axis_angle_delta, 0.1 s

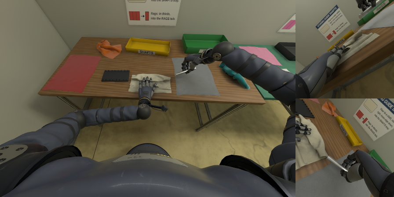R 597 -208 925, 5 2 -100, 87 50 5, 9, tips 15 37 123, 20 62 125, 4 62 124, -13 61 122, -28 61 109. L 493 18 809, 48 0 -88, -88 0 -48, 29, tips 56 -104 74, 26 -143 97, 4 -153 102, -18 -145 97, -40 -123 85. Base. Head 3 58. Camera 119 3 1352, 53 3 -85, 5 -100 0

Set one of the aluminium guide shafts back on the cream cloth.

right position: 0.0 0.0 0.0; gripper: 0.0; thumb: 0.2 2.4 -1.1; index: 0.0 -1.8 -0.7; middle: 0.1 -0.9 -0.4; ring: 0.0 -0.1 0.0; little: 0.0 0.0 0.0
left position: 0.1 0.0 -0.3; gripper: 2.9; thumb: 0.0 0.1 0.0; index: 0.0 0.0 0.0; ring: 0.0 0.0 0.0; little: 0.0 0.0 0.0
base: 0.0 0.0 0.0
